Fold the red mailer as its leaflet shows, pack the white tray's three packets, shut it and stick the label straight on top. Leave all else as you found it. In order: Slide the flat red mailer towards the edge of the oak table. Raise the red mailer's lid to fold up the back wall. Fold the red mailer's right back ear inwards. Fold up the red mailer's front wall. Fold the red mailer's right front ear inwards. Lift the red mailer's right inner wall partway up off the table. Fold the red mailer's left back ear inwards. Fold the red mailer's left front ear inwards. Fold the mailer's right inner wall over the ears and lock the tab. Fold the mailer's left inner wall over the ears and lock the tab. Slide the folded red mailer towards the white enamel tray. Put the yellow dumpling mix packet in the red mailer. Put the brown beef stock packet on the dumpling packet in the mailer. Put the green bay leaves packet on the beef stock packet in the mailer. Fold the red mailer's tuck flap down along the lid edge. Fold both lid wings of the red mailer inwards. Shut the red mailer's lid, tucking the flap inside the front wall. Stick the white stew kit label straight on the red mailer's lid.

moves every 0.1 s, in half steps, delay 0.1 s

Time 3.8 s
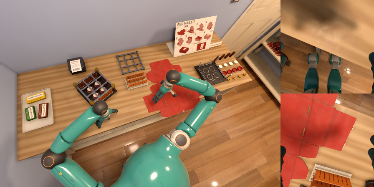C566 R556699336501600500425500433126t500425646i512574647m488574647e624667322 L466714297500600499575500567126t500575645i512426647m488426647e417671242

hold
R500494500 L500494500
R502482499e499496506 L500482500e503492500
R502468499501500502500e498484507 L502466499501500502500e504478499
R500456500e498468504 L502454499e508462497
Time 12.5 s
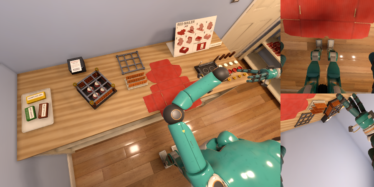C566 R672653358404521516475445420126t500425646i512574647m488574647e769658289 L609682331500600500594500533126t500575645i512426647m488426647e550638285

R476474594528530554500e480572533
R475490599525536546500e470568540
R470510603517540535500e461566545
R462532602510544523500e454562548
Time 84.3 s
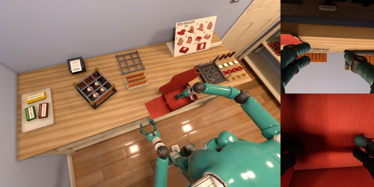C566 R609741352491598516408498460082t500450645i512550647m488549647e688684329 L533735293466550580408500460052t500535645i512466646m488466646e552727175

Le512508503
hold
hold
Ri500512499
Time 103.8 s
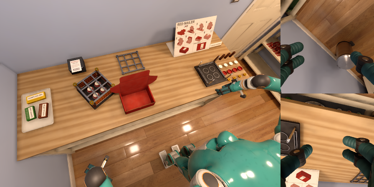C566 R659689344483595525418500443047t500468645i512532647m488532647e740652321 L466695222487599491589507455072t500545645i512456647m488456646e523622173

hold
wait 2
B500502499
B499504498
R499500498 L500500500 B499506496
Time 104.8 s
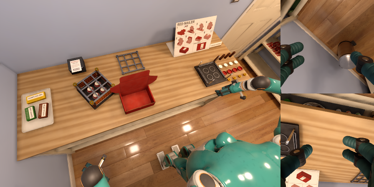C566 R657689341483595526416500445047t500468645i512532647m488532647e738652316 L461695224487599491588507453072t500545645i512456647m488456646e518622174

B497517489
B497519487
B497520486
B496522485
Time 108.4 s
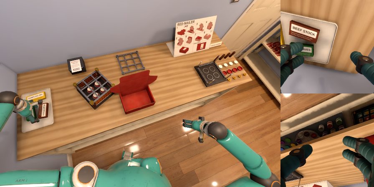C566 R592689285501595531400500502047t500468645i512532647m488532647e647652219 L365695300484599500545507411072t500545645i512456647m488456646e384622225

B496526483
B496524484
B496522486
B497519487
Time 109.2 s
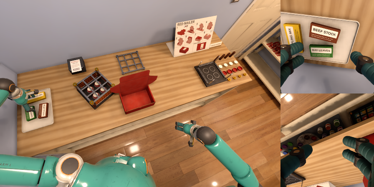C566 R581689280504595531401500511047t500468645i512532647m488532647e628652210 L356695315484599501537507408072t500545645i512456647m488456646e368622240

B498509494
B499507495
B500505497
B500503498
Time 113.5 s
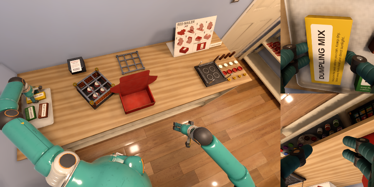C566 R578689280504595531401500513047t500468645i512532647m488532647e624652208 L327739342484599501538507408053t500535645i512465647m488465647e369653280

L509418498
L516400495
L528394491499500498500
L544398489
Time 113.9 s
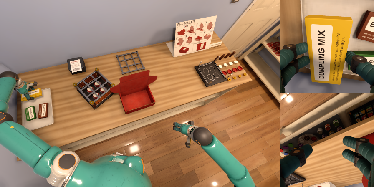C566 R578689280504595531401500513047t500468645i512532647m488532647e624652208 L330718341485599501538507408053t500535645i512465647m488465647e367641273

L569422488
L601456484
L623484479
L629496477
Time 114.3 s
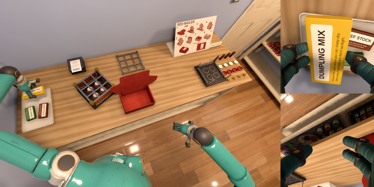C566 R578689280504595531401500513047t500468645i512532647m488532647e624652208 L347707338484599501538507408053t500535645i512465647m488465647e365634265

L630500476e495494481
L630502476
L631502478500502497500
L629500477
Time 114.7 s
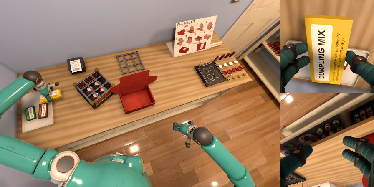C566 R578689280504595531401500513047t500468645i512532647m488532647e624652208 L379707331484599501537507408053t500535645i512465647m488465647e365631261

L630500479
L630502479
L630502479
L630500476499502498500
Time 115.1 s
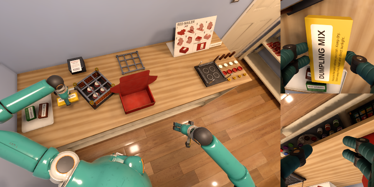C566 R578689280504595531401500513047t500468645i512532647m488532647e624652208 L404707327484599502537507407053t500535645i512465647m488465647e366633267

L630500476
L630500479e545526579
L628500480e563524585
L628500480e573524585
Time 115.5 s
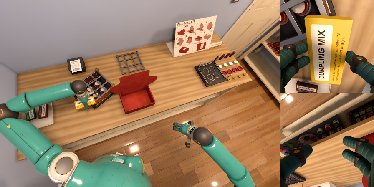C566 R578689280504595531401500513047t500468645i512532647m488532647e624652208 L433706322485599502536507407053t500535645i512465647m488465647e374639283

L631506483
L631504493499502498500
L627508508
L625512525
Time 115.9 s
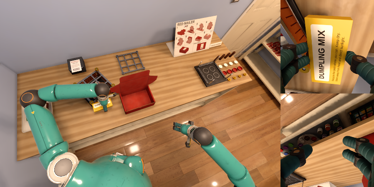C566 R578689280504595531401500513047t500468645i512532647m488532647e624652208 L465708319484599501535507407053t500535645i512465647m488465647e400647305

L623516539
L620520549502502499500e618518536
L618522553
L615520555
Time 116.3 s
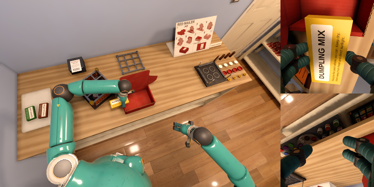C566 R578689280504595531401500513047t500468645i512532647m488532647e624652208 L492712329484599501535507406053t500535645i512465647m488465647e427652314

L612522555500502497500
L612522555
L590518545502502499500
L544508522
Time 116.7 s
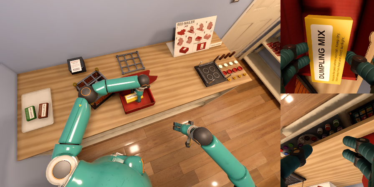C566 R578689280504595531401500513047t500468645i512532647m488532647e624652208 L514716338485599501534506406053t500535645i512465647m488465647e448655314

L508502507
hold
hold
hold
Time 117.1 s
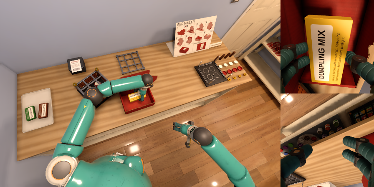C566 R578689280504595531401500513047t500468645i512532647m488532647e624652208 L516717340485599502534507406053t500535645i512465647m488465647e455656312

L501536502
L500574503
L498590504e509542496
L501582504500502500500e512536493
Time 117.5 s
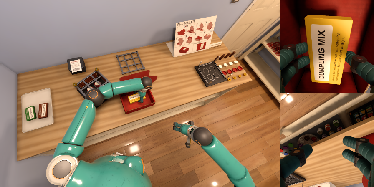C566 R578689280504595531401500513047t500468645i512532647m488532647e624652208 L517730341485599501534507406053t500535645i512465647m488465647e456663312

L501564502e511532494
L499548498t500492499i500507499m500506499e506526498
L500520500t500497500i500502500m500502500
L500506500t500501500i500499500m500499500
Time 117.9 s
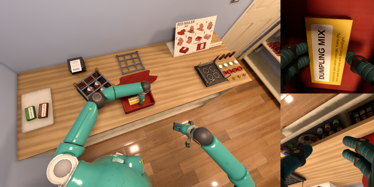C566 R578689280504595531401500513047t500468645i512532647m488532647e624652208 L517740341485599502533507406053t500536645i512465647m488465647e457668311

Lt500502500i500498500m500498500
Lt500503500i500497500m500497500
Lt500504500i500496500m500496500
Lt500507500i500495500m500495500
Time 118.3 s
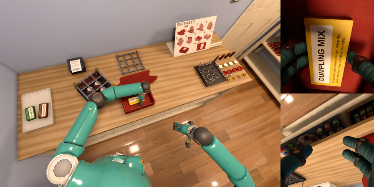C566 R578689280504595531401500513047t500468645i512532647m488532647e623652208 L517740341485599502533507406058t500538645i512462647m488462647e457668311

Lt500507500
Lt500506500
hold
Lt500501500
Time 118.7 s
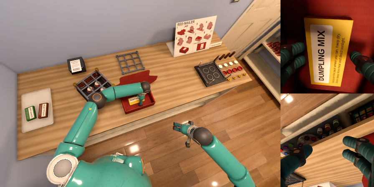C566 R578689280504595531401500513047t500468645i512532647m488532647e624652208 L517740341485599502533507406069t500544645i512458647m488458647e457668311

Lt500498500
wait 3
L500452497
L501404494t500504500i500496500m500495500
L496386491t500505500i500494500m500494500
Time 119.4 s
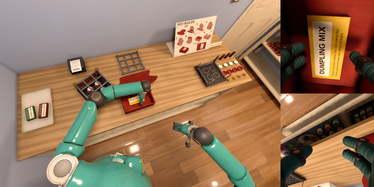C566 R578689280504595531401500513047t500468645i512532647m488532647e624652208 L517730340485599502533507406070t500544645i512457647m488457647e456663312

L479402483
L444430470499502498500e424456513
L406460456499504498500
L386476449498504497500
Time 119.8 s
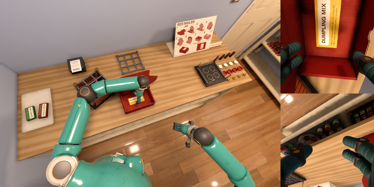C566 R578689280504595531401500513047t500468645i512532647m488532647e624652207 L505714334486599503531507405078t500548645i512453647m488453647e440653314

L382482447498504497500
L383484446498504497500
L384484447498504497500
L381484453498504497500
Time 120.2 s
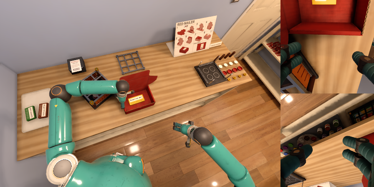C566 R578689280504595531401500513047t500468645i512532647m488532647e624652207 L479709323489599502528505404078t500548645i512452647m488453647e411650310

L377488461498504497500t500504500i500496500m500496500
L374492470t500512500i500488500m500488500e381466427
L374494480497504500500t500520500i500480500m500480500
L373498489499504498500t500516501i500481500m500482500
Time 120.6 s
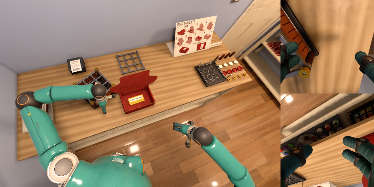C566 R578689280504595530401500513047t500468645i512532647m488532647e624652208 L452707316492600502526504403101t500560646i512441647m488441647e384643294

L372498494499504498500t500510500m500488499
L370500498499504498500t500507499
L372500500499504498500m500498500
L372498500499502498500t500502500
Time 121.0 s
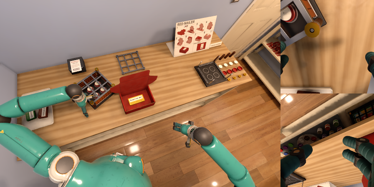C566 R578689280504595531401500513047t500468645i512532647m488532647e624652208 L423707316494600501523503403125t500572645i512429647m488430646e368634271

L372498500499502498500
L372498500499504498500
L372500500499504498500e488476431
L373500502500504497500e492484443
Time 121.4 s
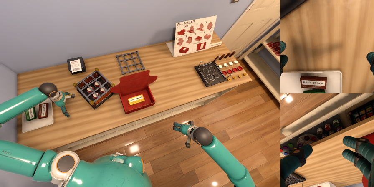C566 R578689280504595531401500513047t500468645i512532647m488532647e624652208 L398707316496600500522501402126t500572646i512429647m488429647e364627256

L373500502500504497500e496488455
L372502500499504498500e498492471
L372498500499504498500e498498481
L373502499499504498500
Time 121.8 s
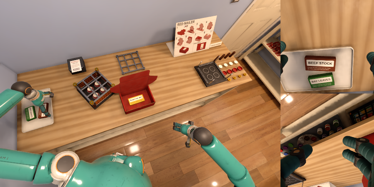C566 R578689280504595531401500513047t500468645i512532647m488532647e624652207 L366707317499600500519500402126t500572646i512429647m488429647e363625245

L382514500500504500500
L416538502
L454566502500502500500
L480582503
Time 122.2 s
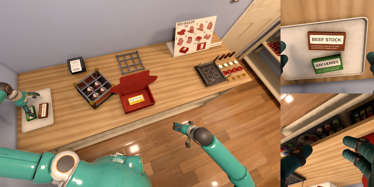C566 R578689280504595531401500513047t500468645i512532647m488532647e624652208 L347715317501600500517500401126t500572646i512429647m488429647e362627249

L490578503
L496548501
hold
hold
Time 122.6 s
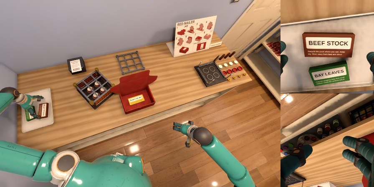C566 R578689280504595531401500513047t500468645i512532647m488532647e624652208 L346726317500600500517500401126t500572646i512429647m488429647e362630254

hold
L500500500
hold
L497516500500498500500
L492544496500496500500
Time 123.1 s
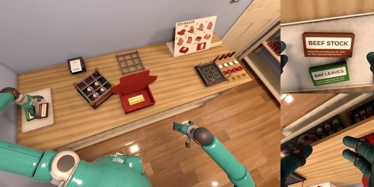C566 R578689280504595531401500513047t500468645i512532647m488532647e624652208 L346726317500600500517500401126t500572646i512429647m488429647e362630254

L492560496500496500500
L496560498
L497546500t500495500i500507500m500505500
L499526498i500510500
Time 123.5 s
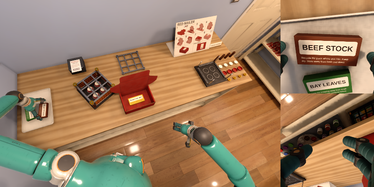C566 R578689280504595531401500513047t500468645i512532647m488532647e624652208 L345739317500600500519500402125t500572646i512429647m488429647e363634260

L500510500i500503500m500504500
Lt500498499i500503499m500504499
Lt500498500m500504500
Lt500497500m500503500
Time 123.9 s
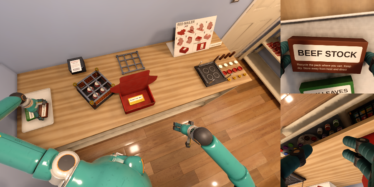C566 R578689280504595531401500513047t500468645i512532647m488532647e624652208 L345741316500600500519500402111t500566646i512438647m488437647e363635261

Lt500499500
Lt500496501i500504501m500504501
Lt500492501i500507501m500508501
L501490502t500489501i500509501m500509501
L503462500
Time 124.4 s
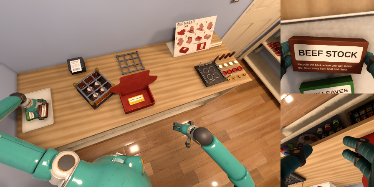C566 R578689280504595531401500513047t500468645i512532647m488532647e624652208 L345740317500600500519500402105t500562646i512440647m488440647e363634261

L506430498t500490501i500509501m500509501
L515406493
L525396493
L536398495500502500500e497476447
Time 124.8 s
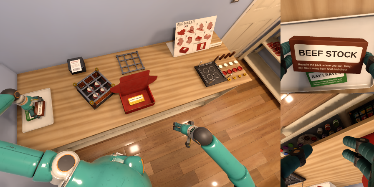C566 R578689280504595531401500513047t500468645i512532647m488532647e624652208 L348721316500600500519500402104t500562646i512441647m488441647e363628250

L553412497500508500500e499484456
L584444498500516500500e501488474
L614474501497522500500e502494493
L628488503499526498500
